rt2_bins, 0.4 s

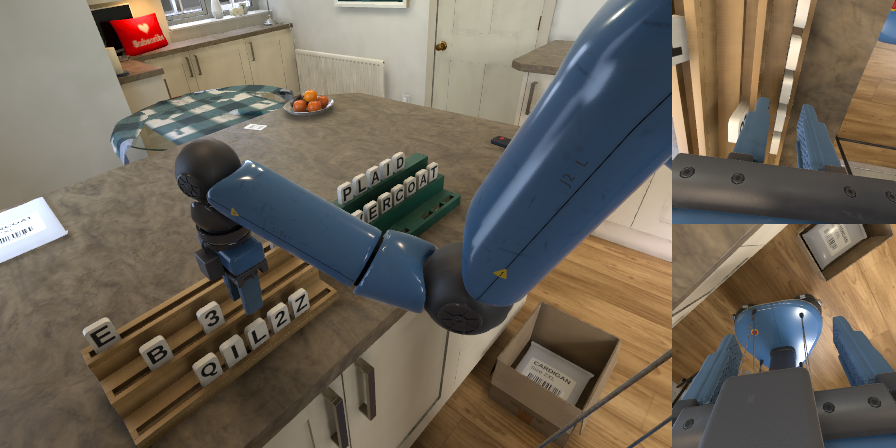R 446 -120 115, 4 1 -100, 0 -100 -1, 94. L 364 545 130, 5 2 -100, -90 -43 -5, 30. Base. Camera -85 509 549, 79 -21 -57, -31 -95 -8

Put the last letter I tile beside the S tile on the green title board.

0 128 128 128 128 128 128 0 114 157 121 123 137 128 174 128 128 128
